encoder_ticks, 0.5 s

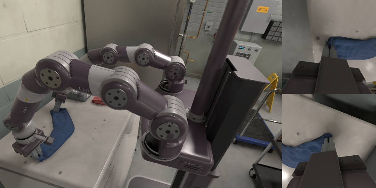R joints -7 73 11 45 28 33 -46, 668 -58 869, 31 29 -91, 54 -84 -9, 4. L joints 7 61 8 77 10 33 -21, 548 224 865, 5 -9 -99, -11 -99 9, 6. Torso joints 767. Base. Camera 85 551 1484, 14 -83 -54, -97 -23 10
1969,2877,2179,2565,2367,2420,1522,4,2123,2742,2140,2921,2166,2418,1805,6,767,0,0,2048

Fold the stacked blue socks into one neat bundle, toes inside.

1964,2876,2182,2570,2363,2420,1523,1,2120,2748,2142,2919,2168,2415,1806,7,766,0,0,2048
